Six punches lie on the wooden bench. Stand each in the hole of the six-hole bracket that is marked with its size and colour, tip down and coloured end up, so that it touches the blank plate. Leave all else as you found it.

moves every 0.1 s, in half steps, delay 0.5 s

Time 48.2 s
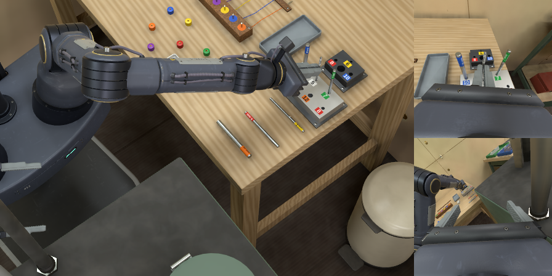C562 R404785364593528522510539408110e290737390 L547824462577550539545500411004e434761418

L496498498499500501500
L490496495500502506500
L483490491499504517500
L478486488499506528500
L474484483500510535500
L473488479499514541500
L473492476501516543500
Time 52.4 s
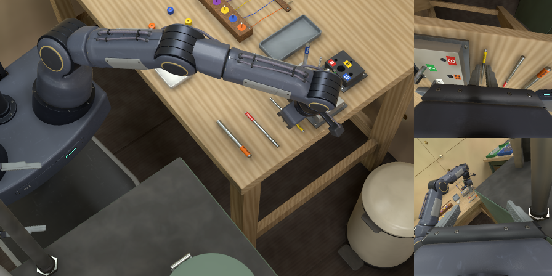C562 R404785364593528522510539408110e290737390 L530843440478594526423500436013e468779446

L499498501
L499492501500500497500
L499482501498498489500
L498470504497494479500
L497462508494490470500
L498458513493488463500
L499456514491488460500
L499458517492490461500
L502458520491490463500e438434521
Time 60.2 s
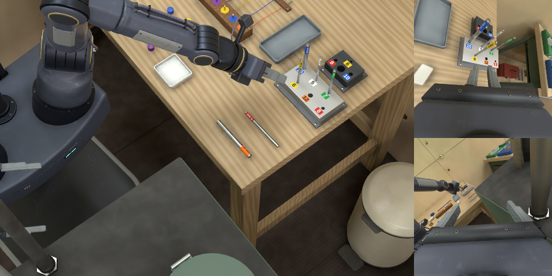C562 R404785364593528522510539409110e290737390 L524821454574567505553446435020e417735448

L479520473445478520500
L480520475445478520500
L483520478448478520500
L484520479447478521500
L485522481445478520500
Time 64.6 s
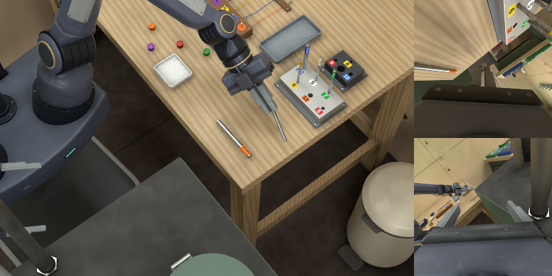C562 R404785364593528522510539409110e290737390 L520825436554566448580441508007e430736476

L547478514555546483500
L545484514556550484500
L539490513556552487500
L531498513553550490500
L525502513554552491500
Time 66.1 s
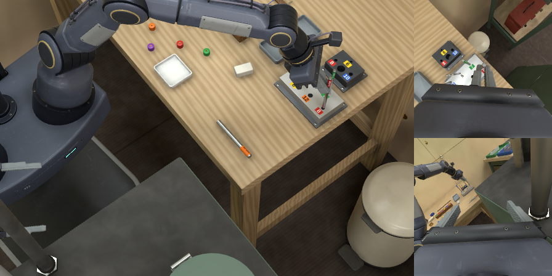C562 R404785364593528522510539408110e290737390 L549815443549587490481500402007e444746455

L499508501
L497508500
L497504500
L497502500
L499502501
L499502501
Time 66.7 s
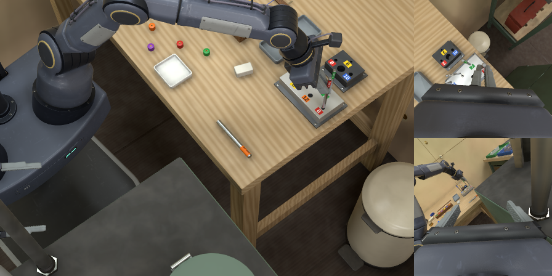C562 R404785364593528522510539408110e290737390 L549815443549587491481500402007e444746454

L499502501
hold
hold
hold
L497504500
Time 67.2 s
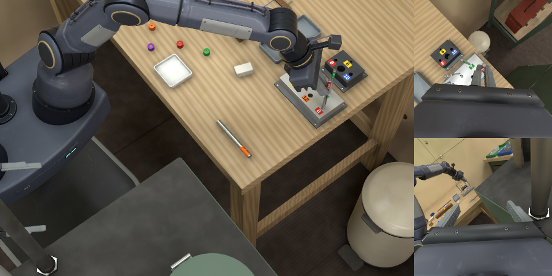C562 R404785364593528522510539408110e290737390 L549817443549587491481500402007e444747454

L499508501
L499514501
L499514501
L499516501
L499514501
L499510501
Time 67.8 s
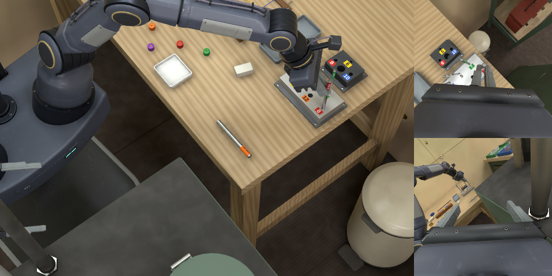C562 R404785364593528522510539408110e290737390 L549818443549587491481500402007e445747454

L499506501
hold
hold
L499502501500500500517
hold
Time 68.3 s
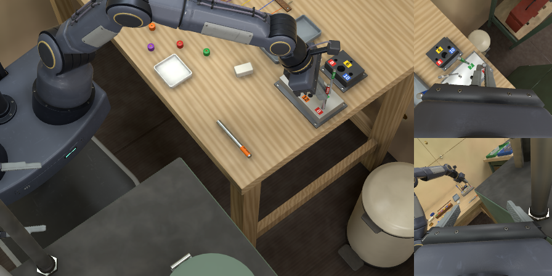C562 R404785364593528522510539408110e290737390 L549822443549587490481500402007e446748454

hold
hold
hold
hold
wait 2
L493494501501502501500
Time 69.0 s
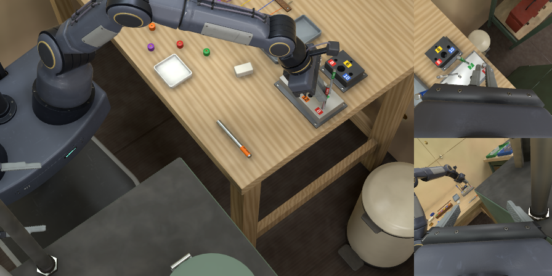C562 R404785364593528522510539408110e290737390 L549823443549587490481500402018e446748454

L484490501504504504500
L472484499509508513500
L459482497513514523500
L442484490517518531500
L430490485520520534500
L422498476521522535500
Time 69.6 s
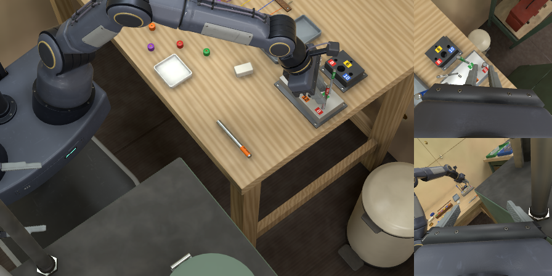C562 R404785364593528522510539408110e290737390 L548823443548587491481500402024e446748454

L418508472521522535500
L415516466521522535500
L415520463519522536500e498514459
L420526462519522536500
L424532461521522535500
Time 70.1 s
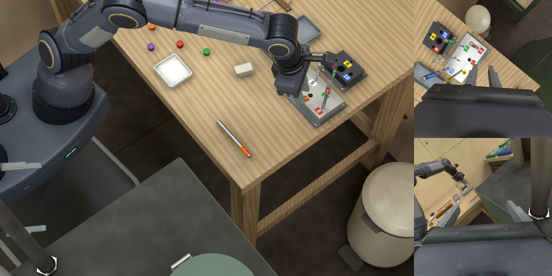C562 R404785364593528522510539408110e290737390 L534819441525597498465508406024e444747452

L430536464521520535500
L438538467521520535500
L449538473521522535500
L460538480521522535500
L472534487518518532500
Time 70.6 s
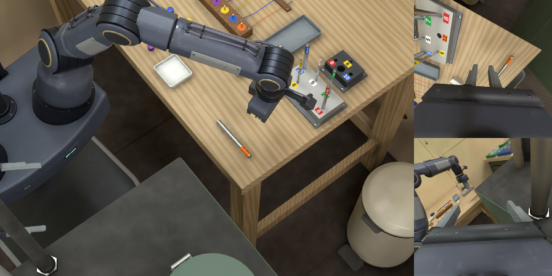C562 R404785364593528522510539408110e290737390 L513825431495599515444510418024e442749444

L485526492513514526500
L493518498509510516500
L496510501504504507500
hold
L499500501
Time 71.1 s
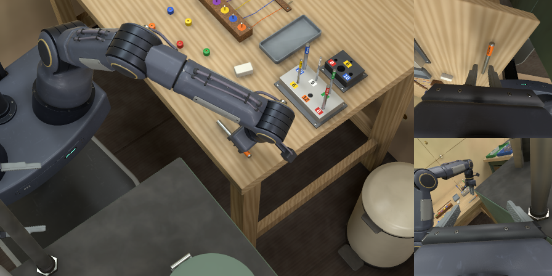C562 R404785364593528522510539408110e290737390 L499835423470588538427504432024e447760432

hold
hold
L499502501
L497504500
L497508500
L497510500
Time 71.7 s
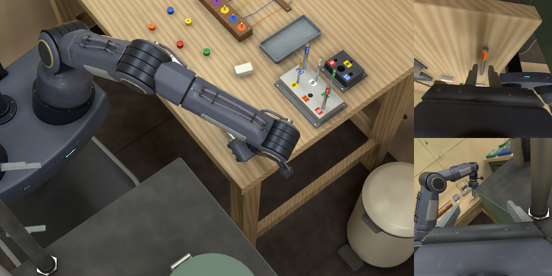C562 R404785364593528522510539408110e290737391 L498839423463582544423500436024e451768428

L499512501
L499510501
L499508501
L499506501500502500495
hold
L499502501500500500500
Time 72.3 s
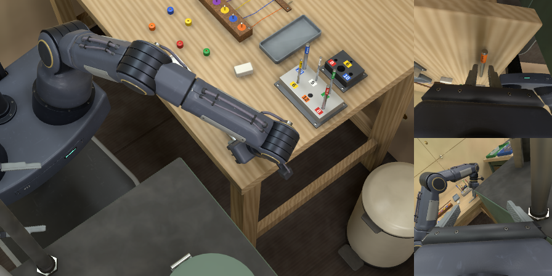C562 R404785364593528522510539408110e290737390 L498841423463582544423500436024e451768427

L499502501500500500478
hold
hold
hold
hold
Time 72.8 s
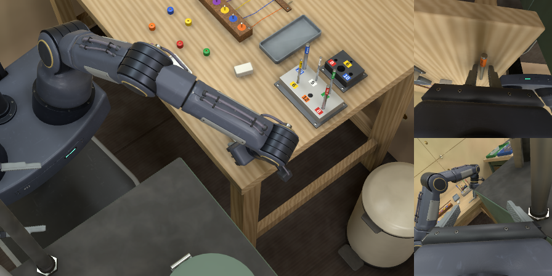C562 R404785364593528522510539408110e290737390 L498843423464582544422500437022e451769427

hold
L500498503
L500492503499498496500
L503480506495494488500
L505468509491488478500
L514458512487484468500
L520454517486482464500
L530454524485480462500
L537454529485480462500e464450535
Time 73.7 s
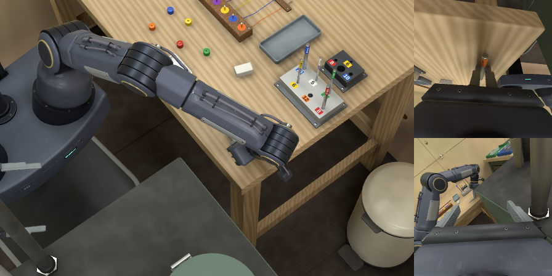C562 R404786364593528522510539409110e290737390 L498842423464582544423500437011e451769427

L542454532484480461500
L546456533485480460500
L550458538486480461500
L553460538485480462500
L556462538485480462500
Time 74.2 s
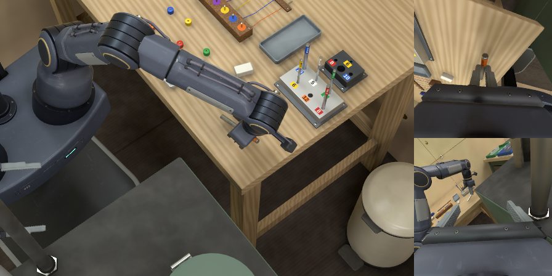C562 R404785364593528522510539409110e290737390 L503832426483594530435512425011e443754435

L557464540486480461500
L556468538485480460500
L552472537485482460500
L552478537486480461500
L549482534485480462500
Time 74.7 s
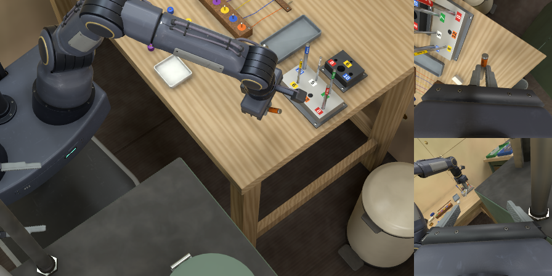C562 R404785364593528522510539409110e290737390 L516821435514598516456520412011e435743446

L545488529484480461500
L540494526485480460500
L533502521485480460500
L525506515486480461500
L517510509488482465500
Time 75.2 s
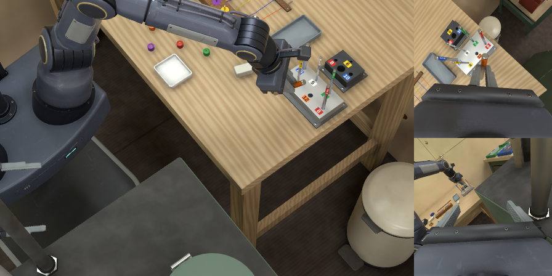C562 R404785364593528522510539408110e290737390 L531814445546589508481519404011e431739453

L508510503489486470500
L503508503494490481500
L499506501498496491500
L499502501
hold
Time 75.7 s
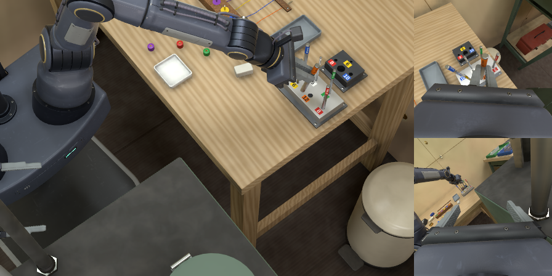C562 R404785364593528522510539408110e290737390 L542813451573568508504507400011e429739449

hold
hold
L500502500
L500506500
L497508500
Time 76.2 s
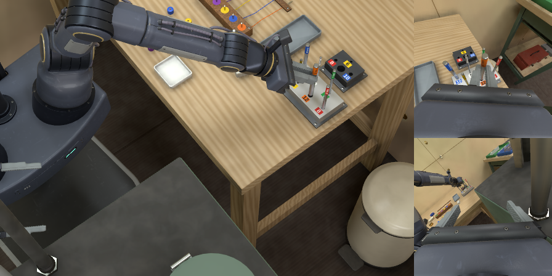C562 R404785364593528522510539408110e290737390 L543816452581557510512500401011e428742441

hold
L499502501
L499502501
L499504501
hold
L499502501
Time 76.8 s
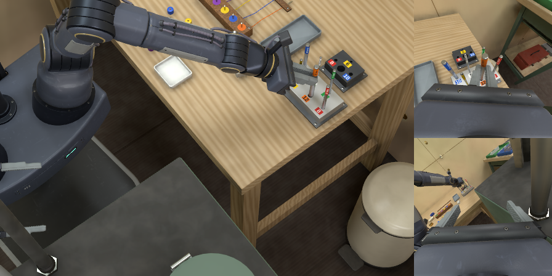C562 R404785364593528522510539408110e290737390 L543817452581557510512500401011e429742440

hold
hold
hold
L499502501
L499508501
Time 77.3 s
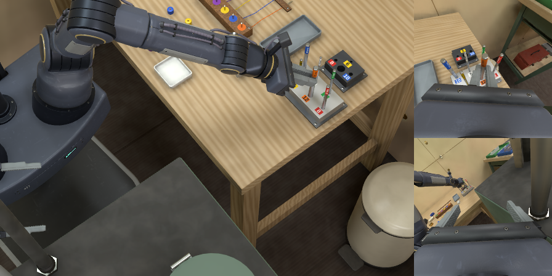C562 R404785364593528522510539408110e290737390 L543818452581557510512501401011e429743440

L499514501
L499516501
L499516501
L499514501
L500510500
L500506500
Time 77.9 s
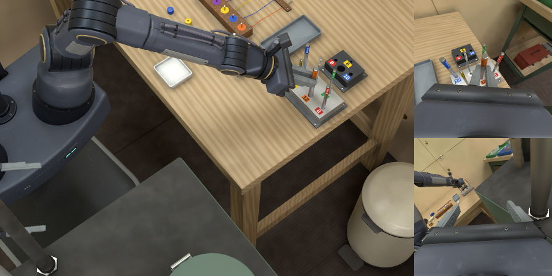C562 R404785364593528522510539408110e290737390 L543819452581557510512500401011e430743440

hold
hold
L499498501500500500500
hold
hold
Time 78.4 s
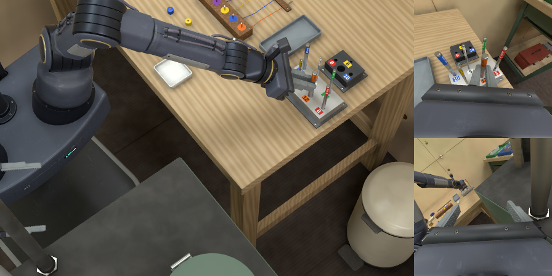C562 R404785364593528522510539408110e290737390 L543823452581557510512500401011e432745438

hold
L499498501500500500515
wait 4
L492494500
L479486498
L458470495
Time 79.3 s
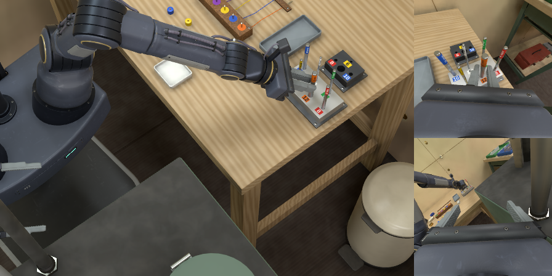C562 R404785364593528522510539408110e290737390 L543824452581557510512500401024e432745438

L439452493
L428442492
L425440492
L434444492
L446456494
L465470497
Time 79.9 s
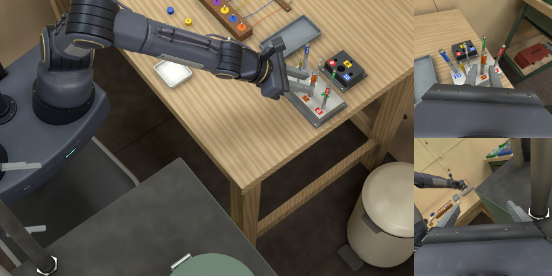C562 R404785364593528522510539408110e290737390 L539821451581557510512500401026e427743438

L479482500
L490490501
hold
hold
hold
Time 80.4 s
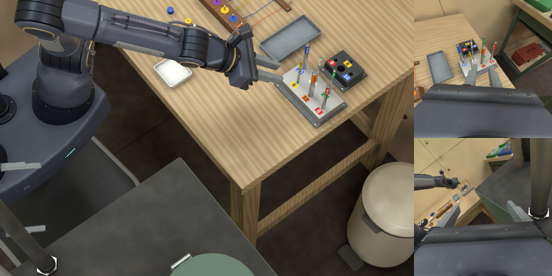C562 R404785364593528522510539409110e290737390 L521806449581557510512500401026e405736439

hold
hold
hold
hold
hold
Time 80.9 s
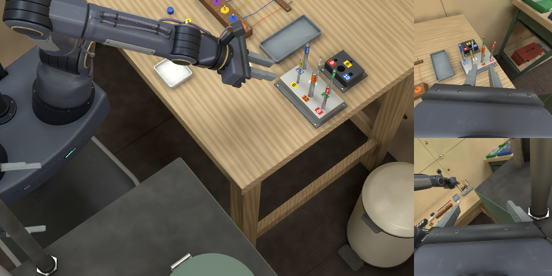C562 R404785364593528522510539409110e290737390 L518804448581557510512500401026e401735439

hold
hold
hold
hold
hold
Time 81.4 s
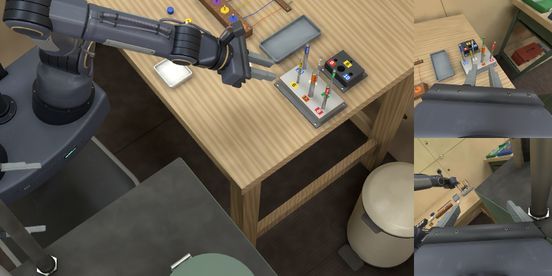C562 R404785364593528522510539409110e290737390 L518804448581557510512500401026e401736439

done
